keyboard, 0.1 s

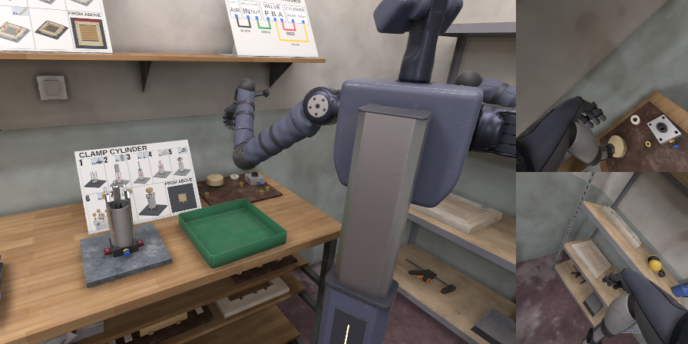R 715 279 1138, 0 100 0, 61 0 79, 96, tips 15 -12 123, 21 106 124, 4 106 125, -13 107 122, -28 104 102. L -78 349 1403, -2 100 3, 46 4 -89, 44, tips 15 -17 125, 21 -77 126, 4 -77 125, -12 -77 122, -28 -79 110. Camera 647, 1 37 93, 100 -4 0

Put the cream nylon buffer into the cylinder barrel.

L> a1 f16 w12 e1 z12
